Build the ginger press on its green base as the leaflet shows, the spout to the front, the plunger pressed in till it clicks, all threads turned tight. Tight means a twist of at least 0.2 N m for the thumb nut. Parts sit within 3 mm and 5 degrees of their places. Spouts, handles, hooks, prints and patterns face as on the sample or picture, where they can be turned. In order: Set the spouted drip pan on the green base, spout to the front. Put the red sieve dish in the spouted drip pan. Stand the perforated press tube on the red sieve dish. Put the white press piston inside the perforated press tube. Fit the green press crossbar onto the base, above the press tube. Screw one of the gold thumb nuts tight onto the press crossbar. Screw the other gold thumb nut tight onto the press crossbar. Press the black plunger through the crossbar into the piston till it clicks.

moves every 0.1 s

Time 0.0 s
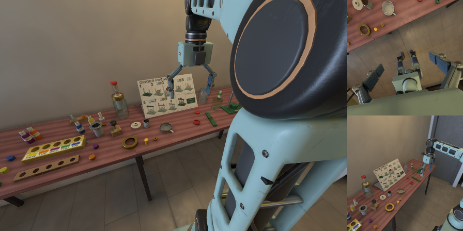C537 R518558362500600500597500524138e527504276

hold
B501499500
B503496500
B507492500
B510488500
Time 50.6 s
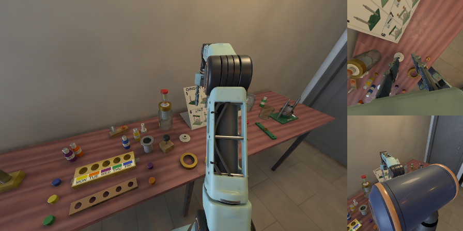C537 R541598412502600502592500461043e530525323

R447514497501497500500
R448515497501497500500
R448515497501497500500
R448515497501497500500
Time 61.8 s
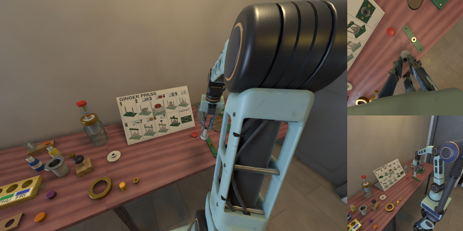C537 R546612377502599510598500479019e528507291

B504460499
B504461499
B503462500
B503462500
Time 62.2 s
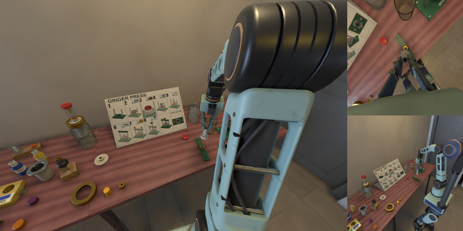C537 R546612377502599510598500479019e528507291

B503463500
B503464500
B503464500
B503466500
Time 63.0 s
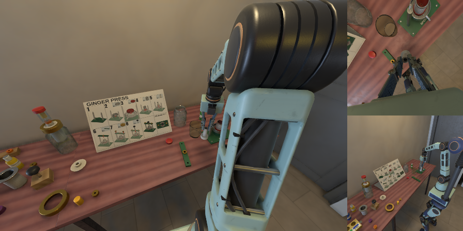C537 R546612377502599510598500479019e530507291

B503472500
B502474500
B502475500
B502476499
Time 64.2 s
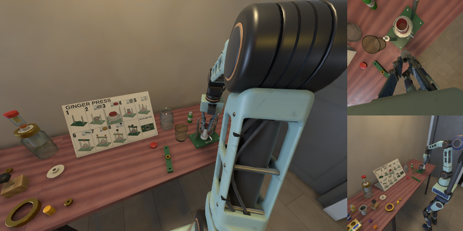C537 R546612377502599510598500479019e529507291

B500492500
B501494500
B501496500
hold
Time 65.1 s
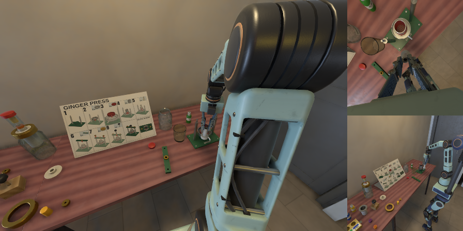C537 R546612377502599510598500479019e530507291

R501487503
R504482511
R507480521
R511484533
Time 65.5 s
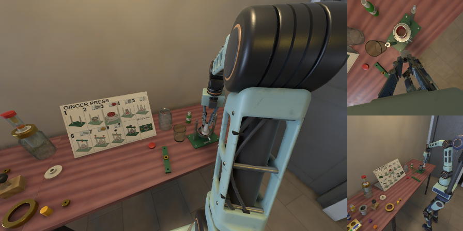C537 R547606381502599510598500479019e530508294

R513492541
R512503543500499500500
R510511540
R507517530
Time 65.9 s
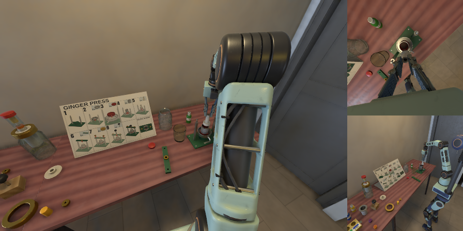C537 R552604397502600509598500480019e533516310

R503519519
R501516508
R500511503
hold
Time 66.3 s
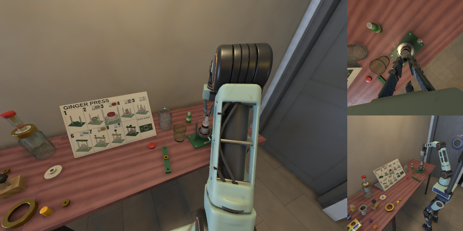C537 R553612405502600509598500480019e533519315

R500501500
hold
hold
R500501500
R501503502
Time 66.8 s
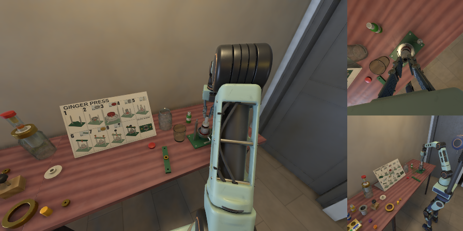C537 R553612405502600510598500480019e533519315

R501505502
R501505501
R500504500
R500504500
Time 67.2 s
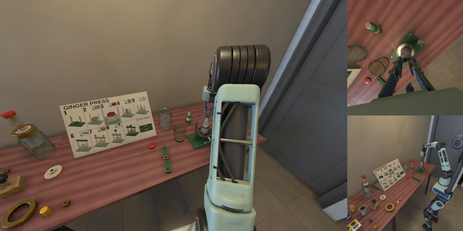C537 R554614405502600510598500480019e534520316

R500505500
R500505500
R500504500
hold
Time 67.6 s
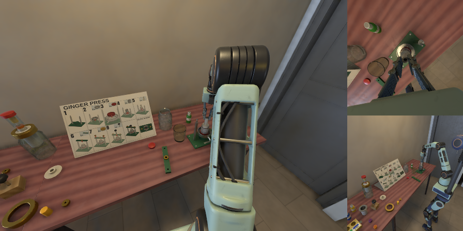C537 R554616405502600510598500480019e534520317

hold
hold
R500506500
R500514500
R500521500
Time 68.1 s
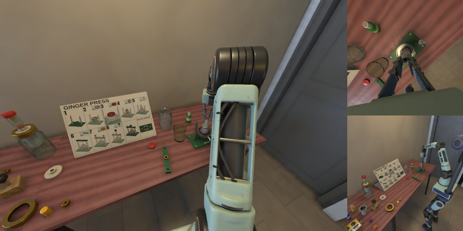C537 R554619405502600509598500480019e534521318

R500523500
R500520500
R500514500
R500507500
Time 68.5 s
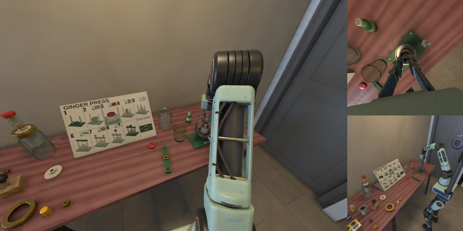C537 R554628405502600509598500480019e534523320

hold
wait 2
R500501500
R500503500
R500504500
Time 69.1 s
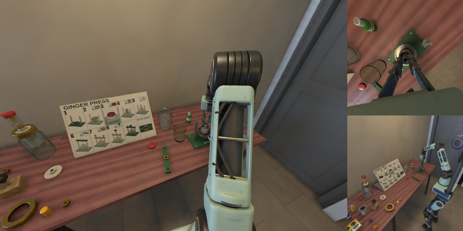C537 R554629405502600510598500480019e534523321

R500504500
hold
hold
R500502500500500500515
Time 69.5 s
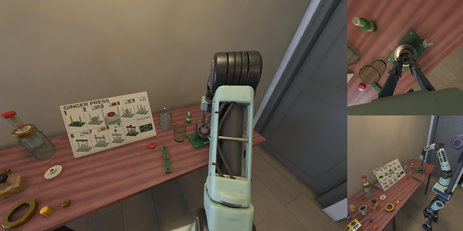C537 R554630405502599510598500480019e534523321

R500501500
hold
hold
hold
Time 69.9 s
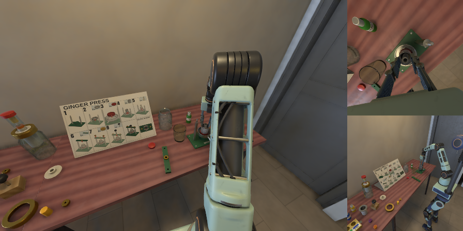C537 R554630405502599510598500480034e534523321

hold
R500493500
R500485500
R495476501500499500500
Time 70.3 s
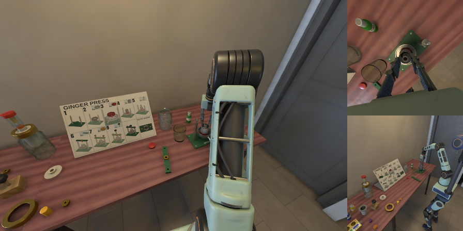C537 R553626405502599510598500480034e534522320

R488473502500498500500
R474477505499496500500
R462484508498494500518
R456490507498493500500
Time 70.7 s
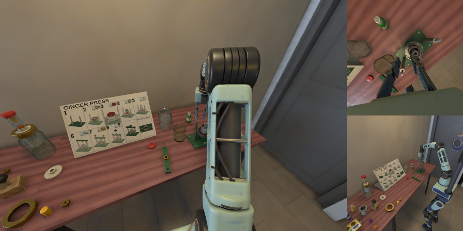C537 R541617408501600508599500486037e530521318

R456494503498493501500
R459498496498494501500
R463503489498494500500
R465508481499494500500
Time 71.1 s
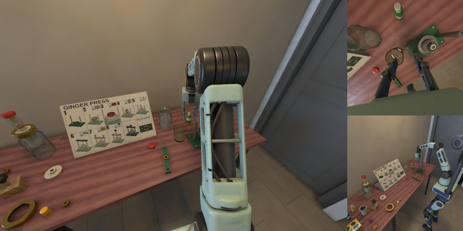C537 R524616405501600506600500496052e525520318

R467513475499493501500
R468518468498493501500
R469521464497492500500
R469523461497492500500
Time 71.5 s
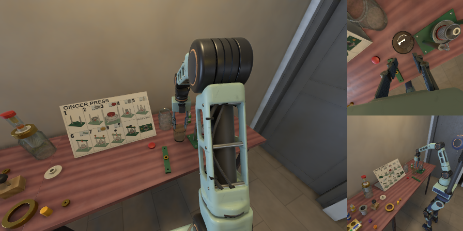C537 R510625391500600503600500508052e521516311

R472524462498492500500
R473525461498492500500
R474525461498493500500
R475526461
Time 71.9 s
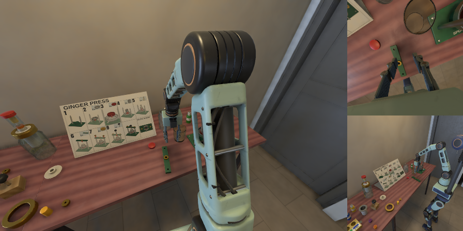C537 R498636374500600501598500518052e518514306

R476526462499499500500
R481525470
R487523480
R494519490
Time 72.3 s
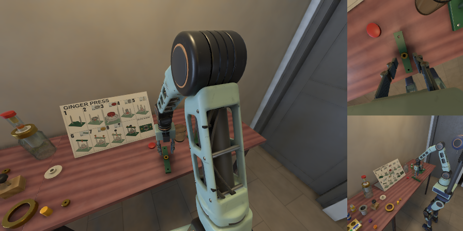C537 R491646362500600500598500518052e514514304

R498512496
R500507499
hold
hold
R500499500
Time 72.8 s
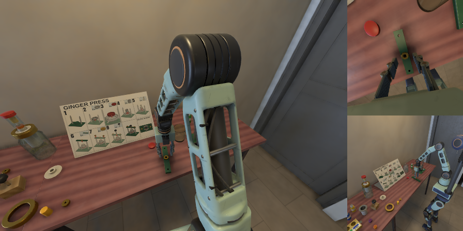C537 R491649362500600500598500518052e513515306

hold
hold
R500507500
R500515501
R500520501
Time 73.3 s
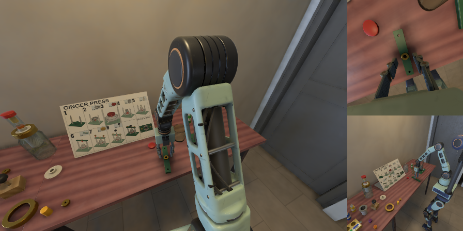C537 R491652362500600500598500518052e512516308

R500521500
R500516500
R500510500
hold
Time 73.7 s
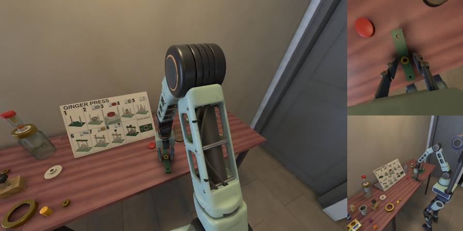C537 R491659362500600500598500518052e511519312

hold
hold
R500500500500499500472
hold
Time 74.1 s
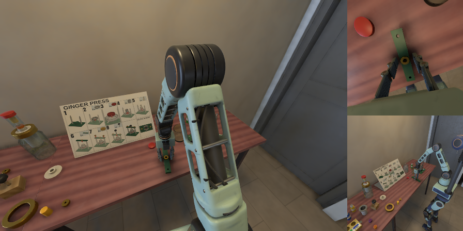C537 R491659362500600500598500519045e511519312

R500500500500500500500
hold
hold
hold
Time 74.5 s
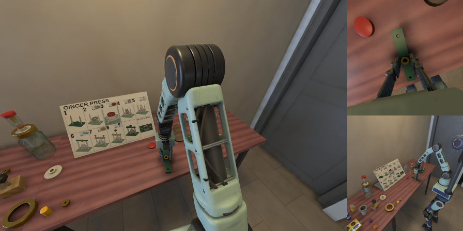C537 R491659362500600500598500519030e511519313

hold
R500500500500500500490
hold
hold
hold
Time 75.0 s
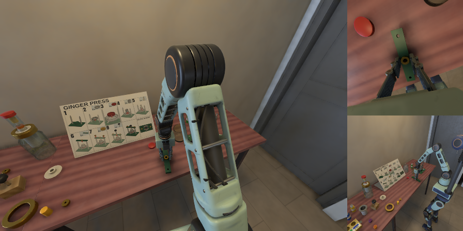C537 R491659362500600500598500519030e511519313

hold
R500493500
R500484501
R504472504500503500500
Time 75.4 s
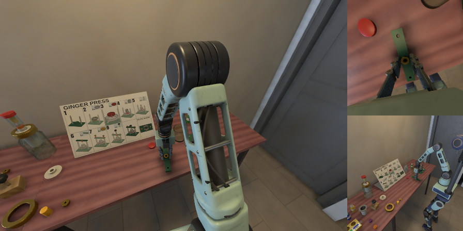C537 R491654362500600500598500518030e511518310

R508462508500507500500
R514458513500512500500
R518456517500516500500
R520457519499517500500
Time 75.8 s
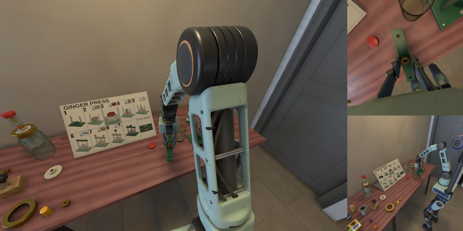C537 R496638368500600501600500502030e516512302

R521457520500517500500
R523459521500518500500
R525461521500518500500
R528464523500517500500
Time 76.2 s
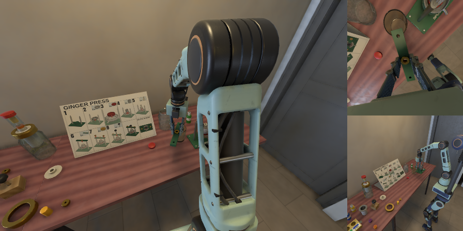C537 R506620376499600500597501475030e519511299

R530468523500516500500
R533474523500516499500
R535478524500516499500
R537482524500516500500
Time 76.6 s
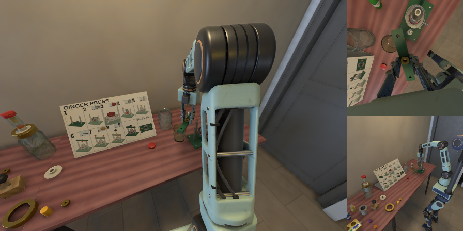C537 R522607388500600500587500450030e522512303

R540486525501517500500
R543488526501517500500
R544490526500515499500
R542495523500511499500
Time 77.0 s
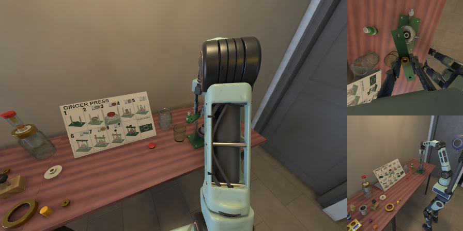C537 R540602399500600499573500431030e526517312

R539501521501506500500
R533508516501502500500
R524514511
R512514506
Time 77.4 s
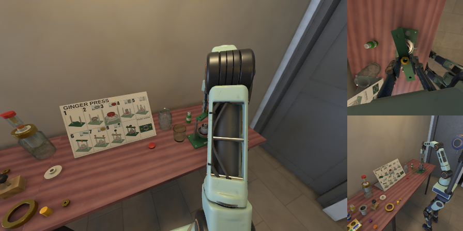C537 R553606405499600500570500429030e531523320

R504511502
R501506499
hold
hold
hold
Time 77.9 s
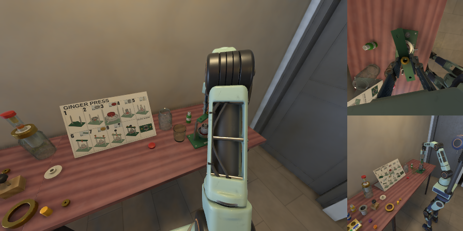C537 R554608405500600500570500429030e531523321

R499500501500501500500
R500500500500507500500
R500500500500514500500
R500499500500517500500
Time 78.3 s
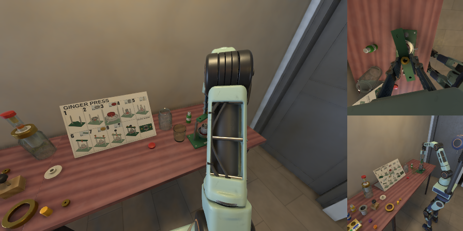C537 R554609405500600500562500422030e531523321

R500499500500517500500
R500500500500518500500
R500500500500517500500
R500502500500510500500
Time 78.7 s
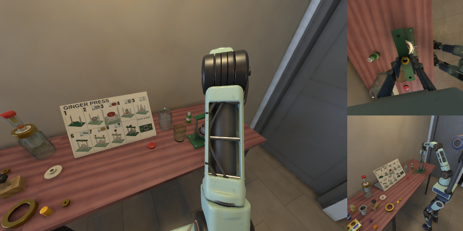C537 R554609405500600500540500409030e529524322

R500504500
R500506500
R500505500
R500505499
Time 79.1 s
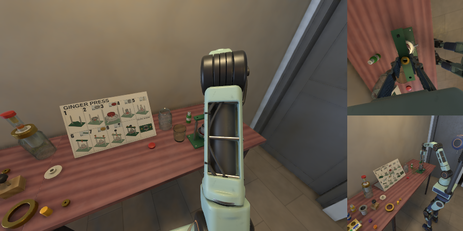C537 R554611405500600500538500407030e529524322

R500505499
R500505500
R500505500
R500506500
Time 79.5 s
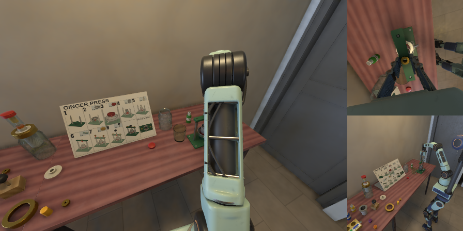C537 R554613405500600500538500407030e529524322

R500505500
R500505500
R500505500
R500506500
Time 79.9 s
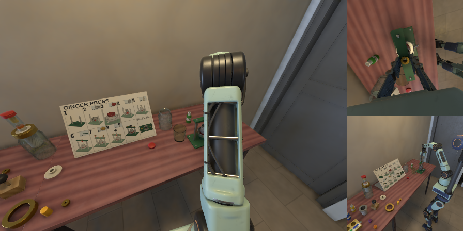C537 R554615405500600500538500407030e529525323

R500505500
R500503500
hold
hold
R500500500
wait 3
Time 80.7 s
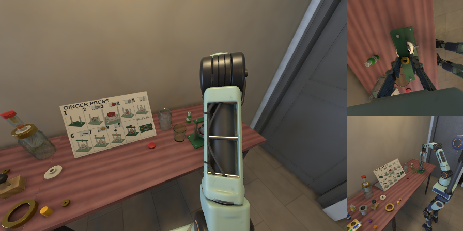C537 R554616405500600500538500407030e529525323

R500501500500500500512
hold
R500502500
hold
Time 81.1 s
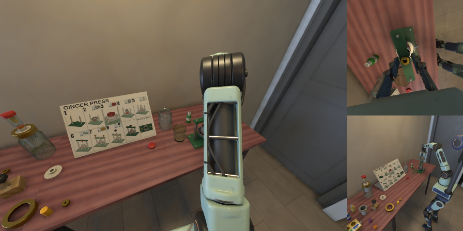C537 R554617405500600500538500407042e529525323

hold
hold
R500493500
R500484500
R498476499
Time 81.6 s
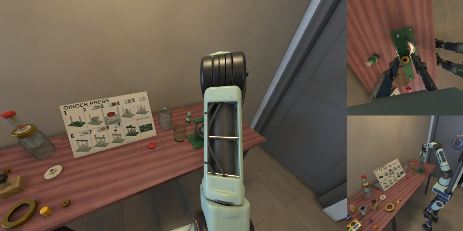C537 R554614405500600500538500407042e529524323

R493473496
R482479492500499500500
R470491487500498500503
R459500482500497500500
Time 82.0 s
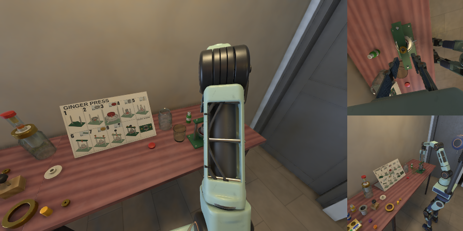C537 R546606402500600500539501408044e526520317

R453504479500495500500
R451507477499494500500
R451509477499494500500
R453510477500494500500
